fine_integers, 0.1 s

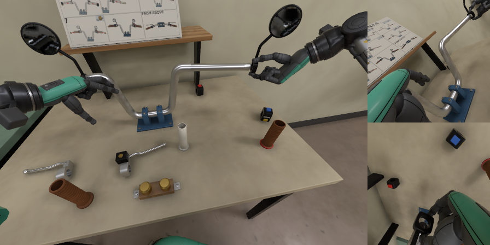R 674 -95 253, 17 98 -6, 1 -6 -100, 19, tips 12 23 124, 15 68 125, 6 45 63, -10 43 56, -22 42 51. L 422 351 220, 44 -16 -88, -83 30 -47, 96, tips 15 10 124, 24 -103 125, 7 -103 125, -10 -40 66, -22 -39 60. Base. Head 14 34. Camera 168 22 460, 68 20 -71, 24 -97 -5
67413,-9494,25335,-16233,1216,-1443,1874,1218,2321,12376,1488,6847,12533,638,4544,6273,-1019,4263,5585,-2189,4152,5108,42232,35059,22020,-16174,22990,-5722,9600,1539,979,12356,2369,-10321,12518,678,-10329,12541,-1010,-3990,6606,-2174,-3942,5951,0,0,0,2488,6017

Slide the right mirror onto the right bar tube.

67572,-9500,25413,-16404,478,-307,399,1665,5343,11358,2047,3587,11211,638,4552,6275,-1067,4199,5619,-2124,4064,5194,42215,35070,22026,-16174,22994,-5734,9600,1539,1003,12430,2364,-10325,12539,673,-10422,12531,-1014,-3981,6602,-2152,-3944,5960,4,-9,0,2486,6016
